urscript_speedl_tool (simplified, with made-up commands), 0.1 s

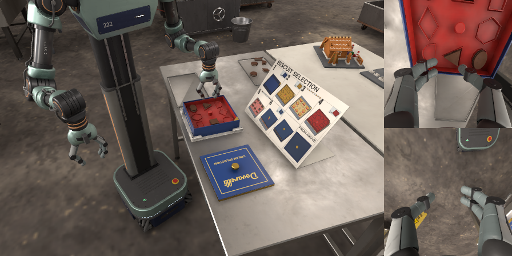R -379 668 637, 0 100 0, 80 0 60, 50, tips 0 -34 145, 12 33 146, -12 33 146. L 57 725 1089, 0 100 1, -95 1 -30, 40, tips 0 29 145, 12 -28 147, -12 -28 147. Base. Camera 822, -2 65 76, 100 4 0

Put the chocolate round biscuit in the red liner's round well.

right: speedl(in_tool([-0.003, 0.003, 0.000, 0.00, 0.00, 0.00]), a=5)
right: rq_move(155)
right: set_thumb([0.000, 0.000, 0.000])
right: set_index([0.000, 0.000, 0.000])
right: set_middle([0.000, 0.000, 0.000])
left: speedl(in_tool([-0.029, -0.222, -0.008, -0.05, 0.06, -0.52]), a=5)
left: rq_move(168)
left: set_thumb([0.000, 0.029, 0.000])
left: set_index([0.000, -0.025, 0.000])
left: set_middle([0.000, -0.017, 0.000])
set_base([0.000, 0.000, 0.00])
